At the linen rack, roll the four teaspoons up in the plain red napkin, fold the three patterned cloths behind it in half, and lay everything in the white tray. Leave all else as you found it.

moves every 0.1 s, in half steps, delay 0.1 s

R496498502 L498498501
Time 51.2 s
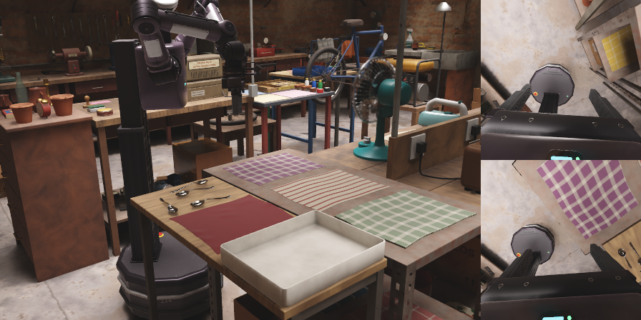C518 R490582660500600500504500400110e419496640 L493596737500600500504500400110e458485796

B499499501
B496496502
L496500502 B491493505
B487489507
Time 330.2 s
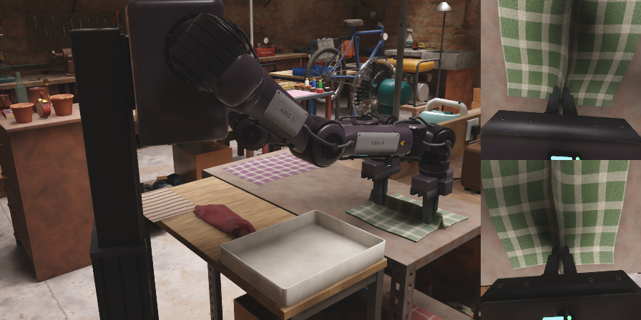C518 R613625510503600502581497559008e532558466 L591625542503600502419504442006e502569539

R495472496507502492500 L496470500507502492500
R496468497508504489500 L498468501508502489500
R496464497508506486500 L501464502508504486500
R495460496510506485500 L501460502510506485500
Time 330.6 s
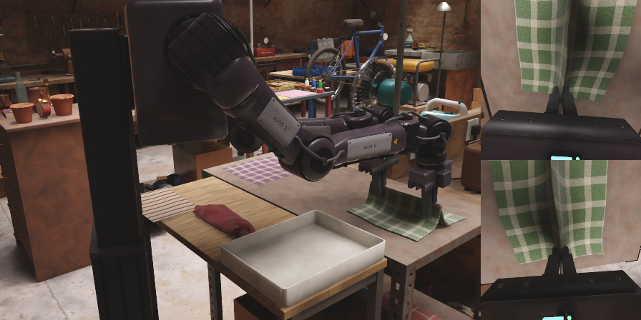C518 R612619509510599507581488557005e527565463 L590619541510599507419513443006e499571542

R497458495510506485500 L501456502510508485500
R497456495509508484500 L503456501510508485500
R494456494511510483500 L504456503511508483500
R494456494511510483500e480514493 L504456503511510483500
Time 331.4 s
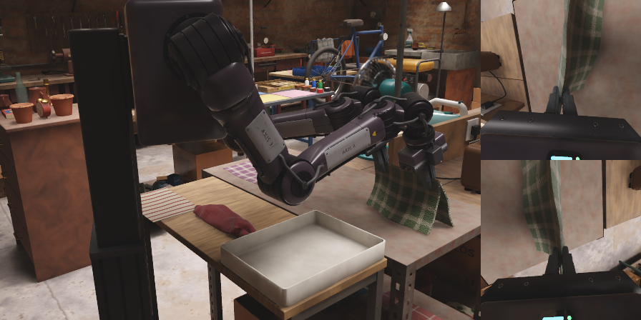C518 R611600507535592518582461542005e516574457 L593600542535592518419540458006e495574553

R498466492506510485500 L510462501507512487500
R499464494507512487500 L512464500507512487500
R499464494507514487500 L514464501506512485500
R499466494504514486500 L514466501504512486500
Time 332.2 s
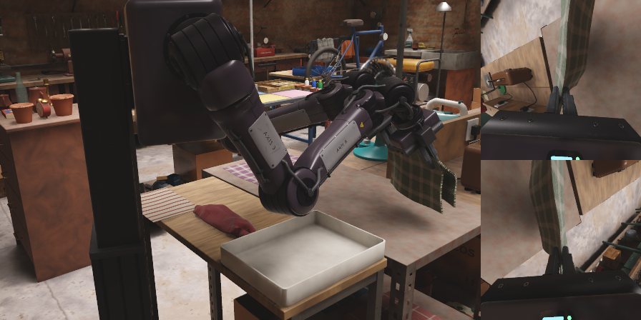C518 R611585505555582517578442523005e517576447 L600585543555582516422558477006e493575553

R499492498501504497500
hold
hold
hold
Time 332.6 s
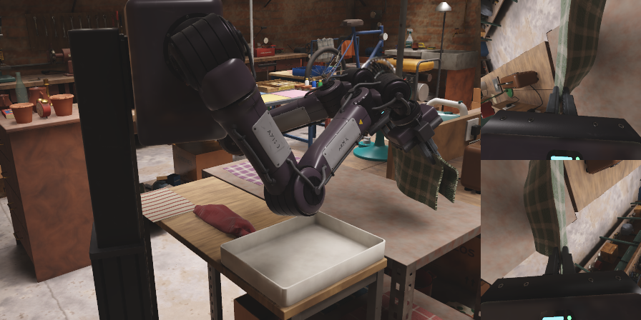C518 R611583504558580515577440520005e519576445 L601583542559580515423560480006e492575552

hold
hold
hold
hold
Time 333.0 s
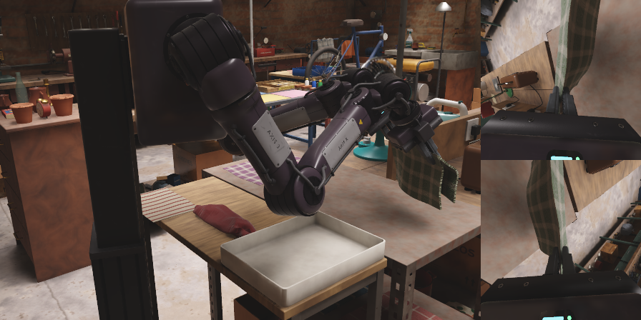C518 R611583504558580515577440520005e519576445 L601583542558580515423560480006e492575552

hold
hold
hold
hold
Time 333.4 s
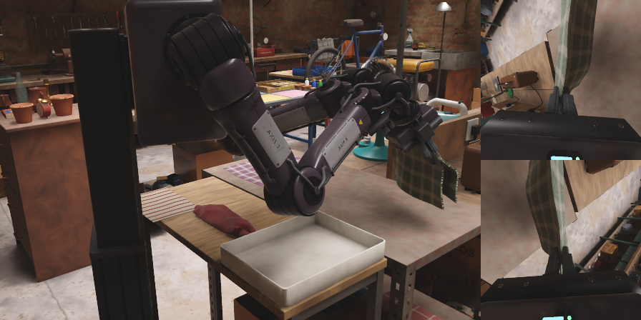C518 R611583505558580515578440520005e519576445 L601583542558580515423560480006e492575552

hold
hold
hold
hold
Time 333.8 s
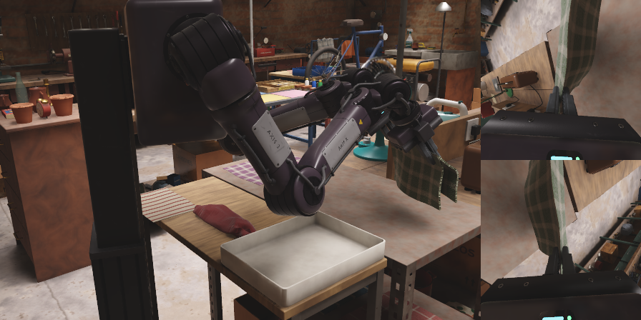C518 R611583505558580515578440520005e519576445 L601583542558580515423560480006e492575552

hold
hold
hold
hold
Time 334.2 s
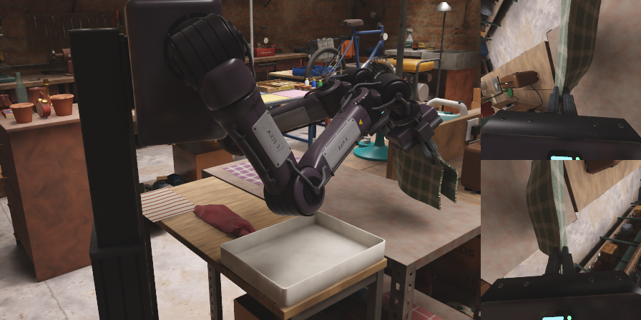C518 R611583505558580515578440520005e519576445 L601583542558580515423560480006e492575552

hold
hold
hold
hold
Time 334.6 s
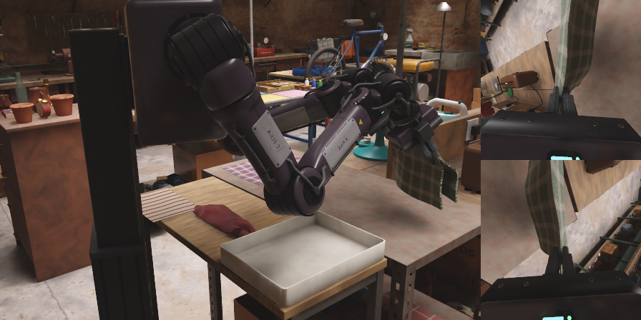C518 R611583505558580515578440520005e519576445 L601583542558580515423560480006e492575552

hold
hold
hold
hold
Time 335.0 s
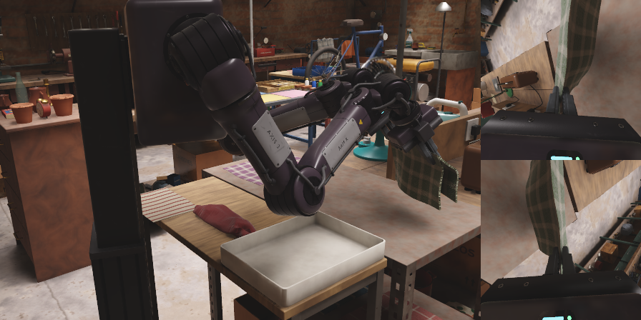C518 R611583505558580515577440520005e519576445 L601583542558580515423560480006e492575552

hold
hold
hold
hold
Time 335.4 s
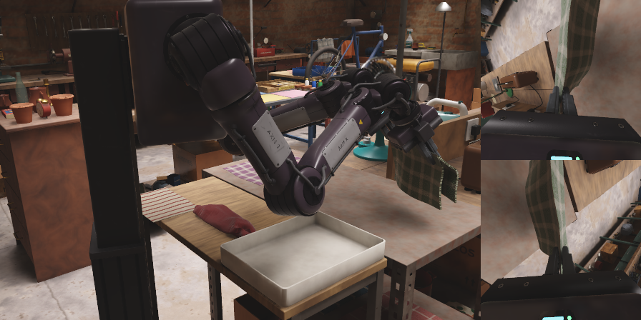C518 R611583505558580515578440520005e519576445 L601583542558580515423560480006e492575552

hold
hold
hold
hold
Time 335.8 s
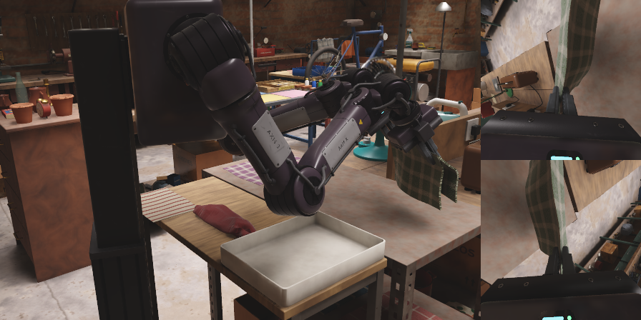C518 R611583505558580515577440520005e519576445 L601583542558580515423560480006e492575552

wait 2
B495502502
B488505505
B480509509
B473512512
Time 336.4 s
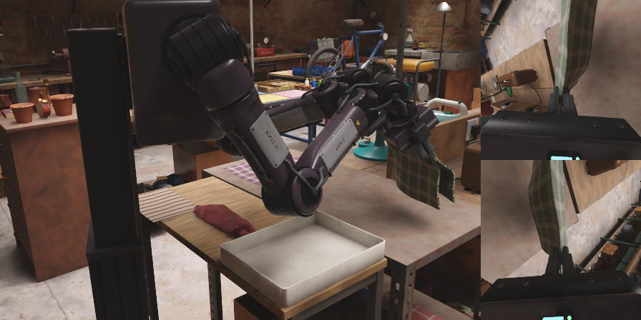C518 R608584506558580516578440521005e517576446 L598584544558580516423560479006e489575552

R492494502 B466514515
B460516518
B454519521
B449521522
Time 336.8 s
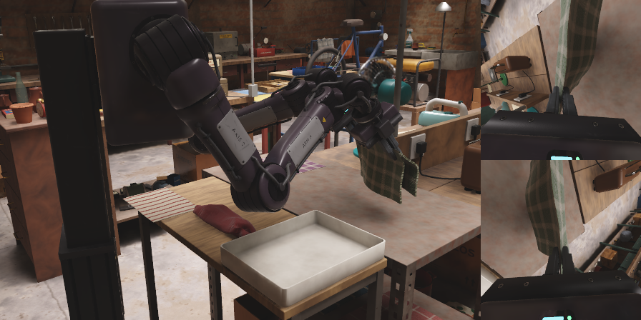C518 R589583517557580519576440524005e503576450 L577583554557580518424560475006e470575557

B445522524
B442523526
B439524527
B437525528
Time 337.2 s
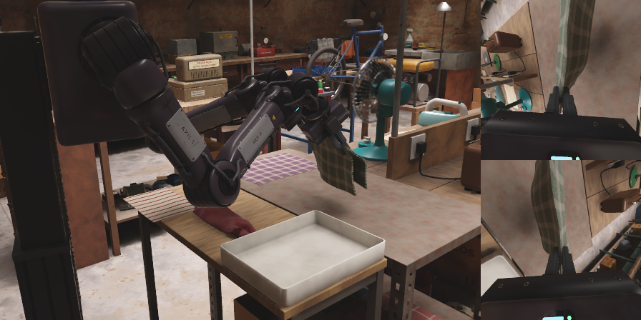C518 R559583530555580523574440530005e480576458 L544583567556580523426560470006e439575561

B436526529
B436526529
B437525528
B439525527
